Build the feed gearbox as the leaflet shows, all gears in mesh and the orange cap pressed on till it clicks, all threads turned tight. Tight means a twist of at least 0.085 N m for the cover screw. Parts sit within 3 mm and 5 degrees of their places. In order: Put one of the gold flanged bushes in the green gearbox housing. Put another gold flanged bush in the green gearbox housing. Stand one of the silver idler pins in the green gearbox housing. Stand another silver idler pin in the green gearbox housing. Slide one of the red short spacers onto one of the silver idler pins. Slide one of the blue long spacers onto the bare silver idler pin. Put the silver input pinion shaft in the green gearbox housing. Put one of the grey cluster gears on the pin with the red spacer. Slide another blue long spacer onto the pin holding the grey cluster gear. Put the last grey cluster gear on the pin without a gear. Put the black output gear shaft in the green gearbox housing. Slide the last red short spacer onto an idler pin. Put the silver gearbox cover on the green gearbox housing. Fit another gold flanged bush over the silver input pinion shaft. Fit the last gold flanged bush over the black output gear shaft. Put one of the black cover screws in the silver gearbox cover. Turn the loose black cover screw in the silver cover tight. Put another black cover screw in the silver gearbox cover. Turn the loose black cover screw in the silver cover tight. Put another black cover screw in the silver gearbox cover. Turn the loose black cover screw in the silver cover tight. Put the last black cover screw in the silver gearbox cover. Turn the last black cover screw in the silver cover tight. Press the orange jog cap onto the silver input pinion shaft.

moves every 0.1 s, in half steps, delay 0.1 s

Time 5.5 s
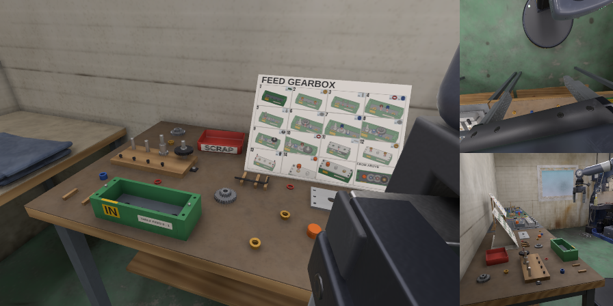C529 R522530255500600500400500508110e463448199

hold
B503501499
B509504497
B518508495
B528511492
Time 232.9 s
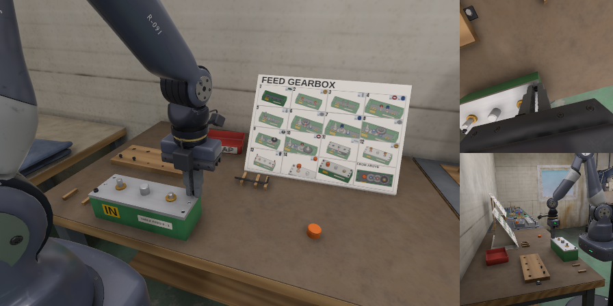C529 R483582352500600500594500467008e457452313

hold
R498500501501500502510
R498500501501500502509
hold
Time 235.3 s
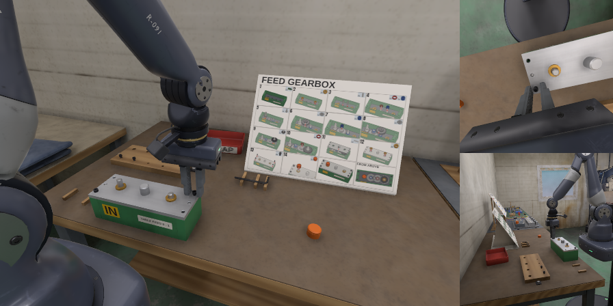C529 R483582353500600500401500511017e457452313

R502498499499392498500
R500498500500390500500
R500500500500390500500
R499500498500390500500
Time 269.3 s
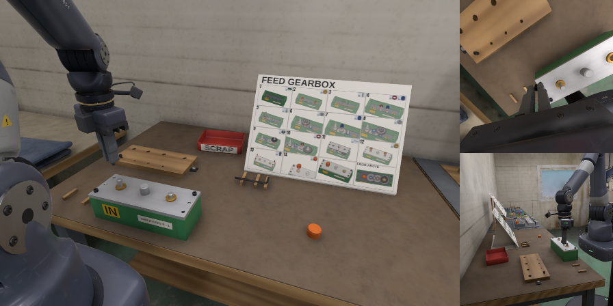C529 R432572369500600500589500455009e439451312

R503514484500456500500
R502514493500474500500
R501512497
hold
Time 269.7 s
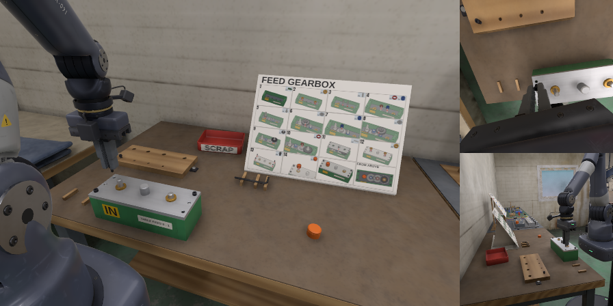C529 R432575366500600500599500488009e439451312

R502502499500500500500
R502500499
hold
hold
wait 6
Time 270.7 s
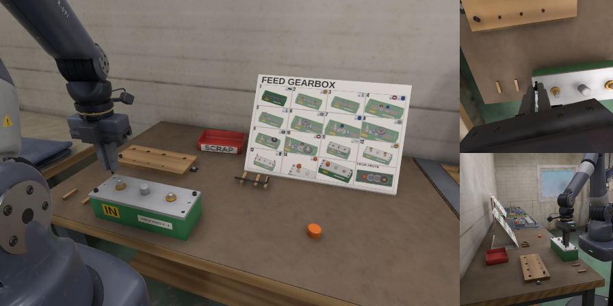C529 R432576366500600500599500488009e439451313

R500500500
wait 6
R502508499
R502514499
R502514499
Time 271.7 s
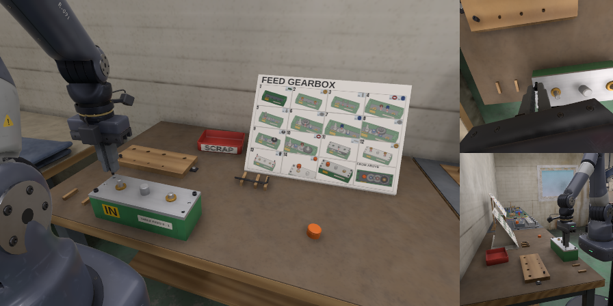C529 R432577366500600500599500489009e439451314

R502512499
R500514500
R500514500
R501508497
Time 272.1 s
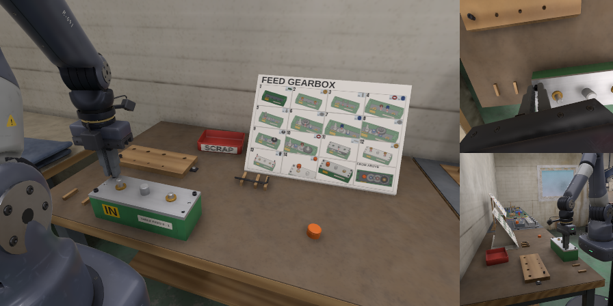C529 R432580366500600500599500488009e438452317

hold
hold
R500504500500546500500
R500504500500592500500
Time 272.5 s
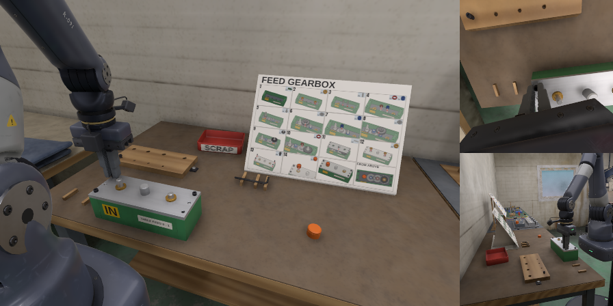C529 R432581366500600500599500484009e438452318

R502504499500608500500
R502504499501610502500
R502504499501610502500
R502504499500610500500
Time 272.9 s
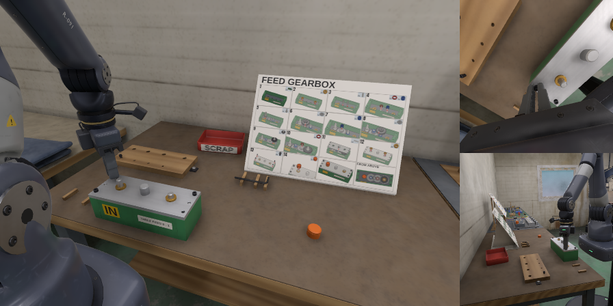C529 R432581366500600500557501418009e438452318

R502504499498610501500
R501504497498610501500
R501504497500610500500
R501504497500612500500
